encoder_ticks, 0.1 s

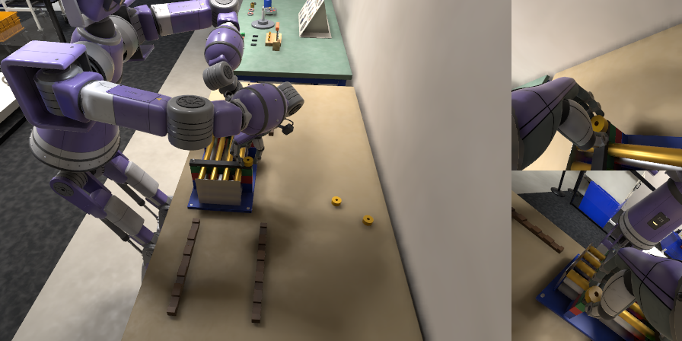R joints 111 19 -100 70 118 -105 -134, 461 -93 141, 0 0 -100, -99 -10 0, 25, tips 15 25 125, 24 64 126, 7 65 126, -10 41 66. L joints 120 29 -111 121 54 -93 126, 462 88 140, 0 0 -100, -87 -50 0, 25, tips 15 -25 125, 24 -65 126, 6 -65 125, -10 -40 66. Torso joints 447. Base. Camera 545 -822 784, -6 73 -68, 100 8 0
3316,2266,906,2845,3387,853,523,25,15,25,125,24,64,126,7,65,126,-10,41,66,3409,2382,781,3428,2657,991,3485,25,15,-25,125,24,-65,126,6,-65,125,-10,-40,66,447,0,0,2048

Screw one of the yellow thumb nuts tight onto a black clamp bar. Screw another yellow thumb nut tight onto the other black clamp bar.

3309,2281,916,2845,3402,873,574,6,18,55,114,22,50,121,6,52,120,-10,41,63,3414,2404,771,3449,2627,1029,3432,9,16,-37,122,23,-59,124,6,-61,123,-10,-41,65,447,0,0,2048
